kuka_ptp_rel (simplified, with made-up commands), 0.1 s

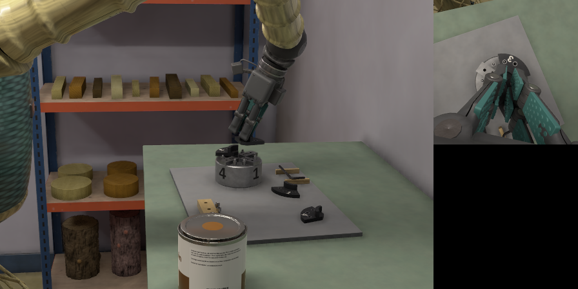R joints 120 19 53 99 145 59 89, 659 71 138, -33 26 -91, 63 78 0, 10. Torso joints 776. Base. Camera 300 -1291 517, 21 94 -29, 98 -21 2

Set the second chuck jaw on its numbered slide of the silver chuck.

PTP_REL {A1 -0.33, A2 0.23, A3 0.48, A4 0.51, A5 -1.09, A6 -2.10, A7 5.18}
GRIP(6.6)
